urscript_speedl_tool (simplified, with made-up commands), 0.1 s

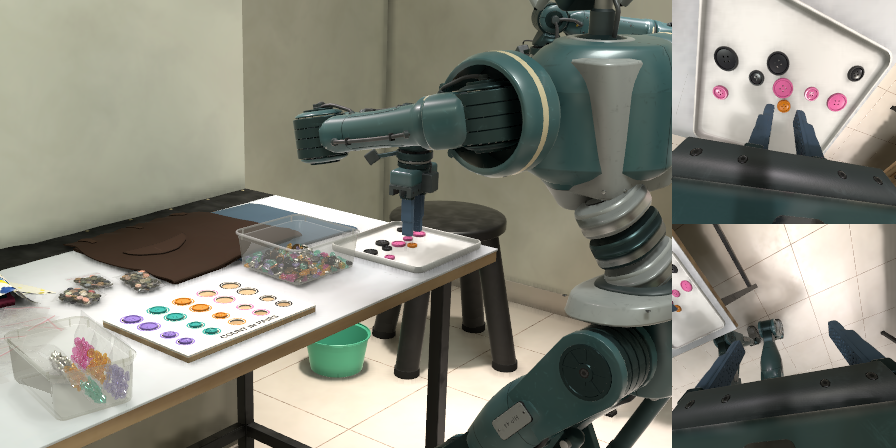R 420 381 1998, 0 100 0, 78 0 62, 110. L 152 559 1852, 0 100 0, 53 0 85, 27. Base. Camera 602, 0 29 96, 100 -1 0

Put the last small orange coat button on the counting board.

right: speedl(in_tool([0.000, 0.000, 0.000, 0.00, 0.00, 0.00]), a=5)
right: rq_move(0)
left: speedl(in_tool([-0.001, 0.000, 0.080, 0.00, 0.00, 0.00]), a=5)
left: rq_move(193)
set_base([0.000, 0.000, 0.00])
